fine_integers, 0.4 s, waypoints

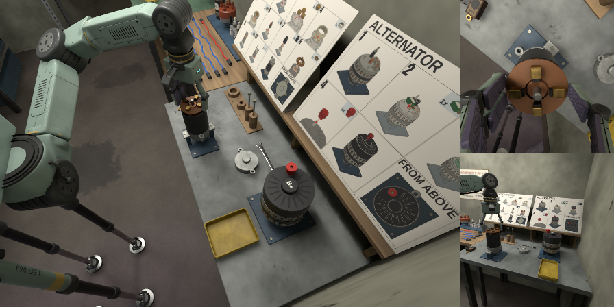R 626 146 188, 0 0 -100, 68 -74 0, 77. Base. Camera 562 -398 679, 17 54 -82, 93 -35 -4
62594,14593,18817,29255,11414,-11,7661,0,0,0

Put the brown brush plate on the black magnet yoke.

62587,14578,17838,29255,11420,-21,7088,-4,-1,1
